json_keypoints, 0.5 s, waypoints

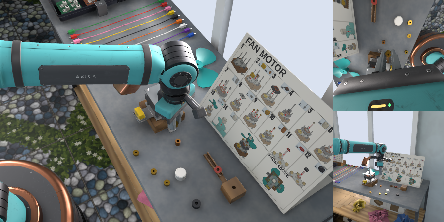R 682 -19 154, 0 -1 -100, -76 -65 0, 16. Camera 542 -517 926, 13 57 -81, 97 -23 0
{"arm": {"points": [681.5, -18.0, 274.2, 695.5, -7.3, 154.1, 668.2, -30.5, 154.2]}}

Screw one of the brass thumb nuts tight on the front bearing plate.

{"arm": {"points": [711.5, 94.3, 266.3, 712.3, 104.7, 146.3, 710.2, 84.6, 146.3]}}
